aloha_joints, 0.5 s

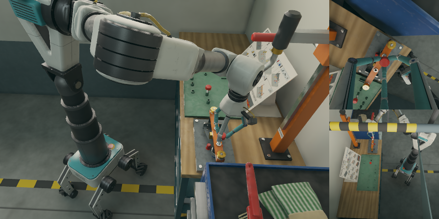R joints 64 131 -91 120 96 -62 -131, 112 -680 936, 0 2 -100, -47 88 1, 24, tips 0 -17 198, 16 10 199, -17 11 199. Torso joints 401. Base. Camera -421 -735 1583, 60 34 -72, 51 -86 2
[1.109, 2.280, -1.586, 2.093, 1.670, -1.090, -2.279, 0.14, 0.000, -0.017, 0.198, 0.016, 0.010, 0.199, -0.017, 0.011, 0.199, 0.401, 0.000, 0.000, 0.000]

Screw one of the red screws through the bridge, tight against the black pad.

[1.105, 2.248, -1.655, 2.079, 1.630, -1.024, -2.264, 0.15, 0.000, 0.010, 0.188, -0.022, -0.012, 0.179, 0.021, -0.012, 0.179, 0.401, 0.000, 0.000, 0.000]
